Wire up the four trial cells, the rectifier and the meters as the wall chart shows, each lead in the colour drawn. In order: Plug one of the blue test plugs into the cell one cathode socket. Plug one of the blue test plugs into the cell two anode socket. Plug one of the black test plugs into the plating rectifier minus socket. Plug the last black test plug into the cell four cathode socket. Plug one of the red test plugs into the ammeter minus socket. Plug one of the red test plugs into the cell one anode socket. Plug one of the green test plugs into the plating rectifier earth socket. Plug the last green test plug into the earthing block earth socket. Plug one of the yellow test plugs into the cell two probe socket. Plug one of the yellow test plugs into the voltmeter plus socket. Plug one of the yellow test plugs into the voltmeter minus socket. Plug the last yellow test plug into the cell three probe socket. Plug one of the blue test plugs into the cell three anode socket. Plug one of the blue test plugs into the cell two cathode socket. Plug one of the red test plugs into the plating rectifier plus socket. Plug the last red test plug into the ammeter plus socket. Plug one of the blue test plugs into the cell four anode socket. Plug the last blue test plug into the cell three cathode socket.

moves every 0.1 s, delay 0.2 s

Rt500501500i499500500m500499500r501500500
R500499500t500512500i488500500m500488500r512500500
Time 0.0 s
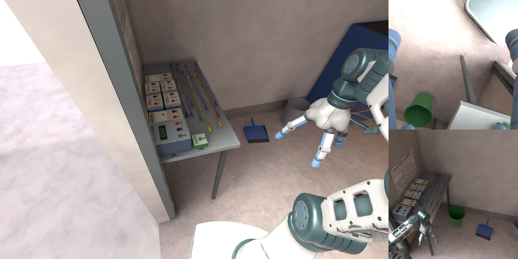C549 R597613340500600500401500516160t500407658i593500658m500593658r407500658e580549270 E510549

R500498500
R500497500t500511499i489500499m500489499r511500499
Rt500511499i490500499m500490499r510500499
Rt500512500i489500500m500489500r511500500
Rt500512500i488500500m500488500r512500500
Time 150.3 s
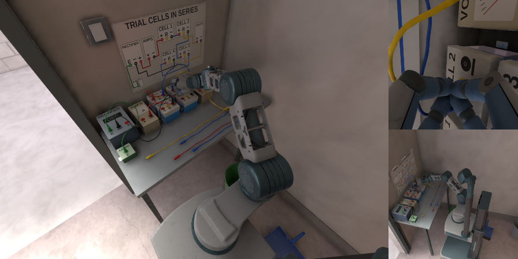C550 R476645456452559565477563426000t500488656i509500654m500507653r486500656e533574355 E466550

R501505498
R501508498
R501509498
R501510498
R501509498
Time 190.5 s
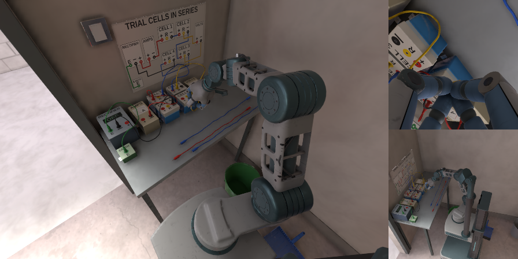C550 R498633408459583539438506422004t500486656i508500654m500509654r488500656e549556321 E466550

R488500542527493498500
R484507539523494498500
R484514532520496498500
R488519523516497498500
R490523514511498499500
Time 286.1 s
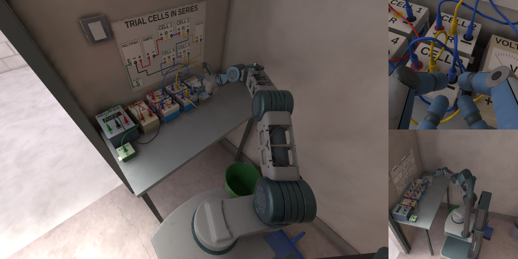C550 R505641440437565542577548542024t500478658i521500658m500521657r478500658e559587348 E466550

R537470484505492488500t500489500i512500500m500512500r488500500e514486486
R545474484506491487500t500482500i519500500m500519500r481500500e517490487
R552479483505490487500t500471500i531500500m500531500r469500500e520490489
R553484484505490487500t500466500i536500500m500536500r464500500e521492493
R551491485504490488500t500464499i538500499m500538499r462500499e520495494
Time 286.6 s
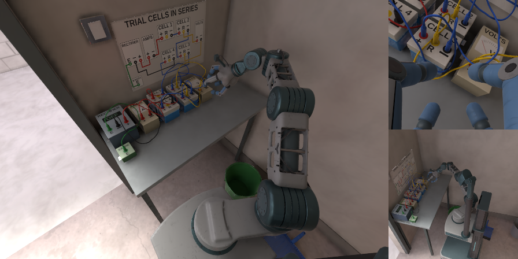C550 R524625432445573540578528556069t500455658i543500658m500543658r457500658e566578340 E466550

R546497486503491489500t500469499i534500499m500534499r466500499e518499496
R539500489503492490500
R532501491502494492500t500492500
R525501492501495494500
R517500494501497496500
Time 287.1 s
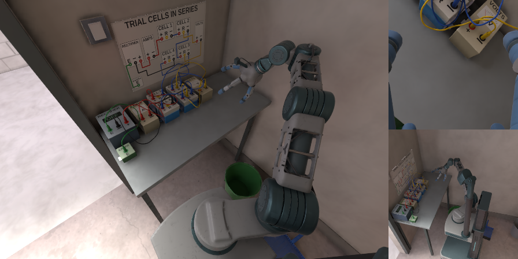C550 R549623425454580538571508570160t500408657i592500658m500592657r408500658e576577337 E466550

R509500497500498498500
hold
hold
hold
hold
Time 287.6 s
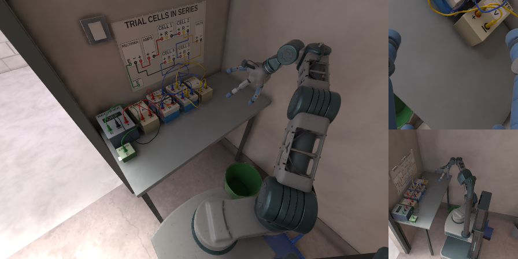C550 R555623423456582537568504573160t500407658i593500658m500593657r406500658e579576336 E466550

hold
hold
hold
hold
hold
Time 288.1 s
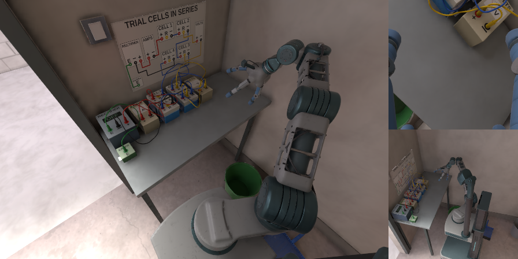C550 R555623423456582537568504573160t500407658i593500658m500593657r406500658e579576336 E466550

hold
hold
hold
hold
hold
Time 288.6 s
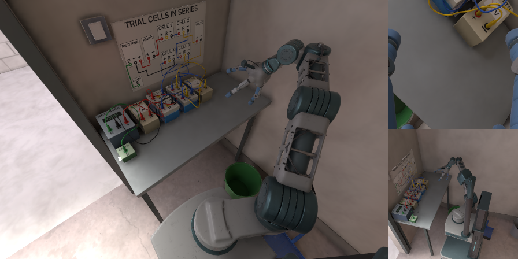C550 R555623423456582537568504573160t500407658i593500658m500593657r406500658e579576336 E466550

done
